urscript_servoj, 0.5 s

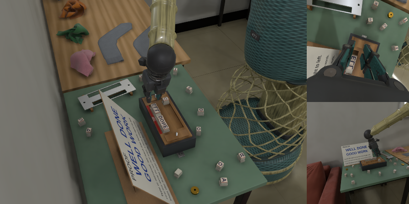R joints 123 -4 54 83 123 84 156, 724 145 115, 0 -38 -92, -100 -3 2, 26. Torso joints 478. Camera 972 863 822, -24 -67 -70, -94 35 -2
servoj([2.1408, -0.0734, 0.9379, 1.4439, 2.1549, 1.4585, 2.7255])
rq_move(196)
set_torso([0.478])

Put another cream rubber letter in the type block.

servoj([2.1002, 0.2273, 1.0391, 1.6352, 2.1645, 1.2608, 2.5030])
